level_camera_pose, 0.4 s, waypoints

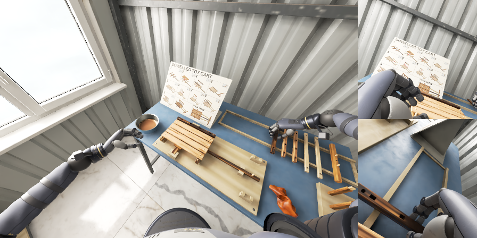R 545 552 391, 0 100 0, -82 0 58, 17, tips 15 31 125, 24 63 126, 7 63 126, -10 41 66, -22 39 59. L -174 445 294, 95 32 4, -9 38 -92, 20, tips 15 -29 124, 21 -64 126, 4 -64 125, -12 -65 122, -28 -67 110. Base. Camera 579, 0 73 69, 100 0 0
R636638348500600500418500558017t500500500i500500500m500500500r500500500l500500500 L456611323595532504491538408020t500500500i500500500m500500500r500500500l500500500 B500500500

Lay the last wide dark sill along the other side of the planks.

R636638348500600500418500558000t501511497i499495499m499494498r500500498l501500498 Lt500501501
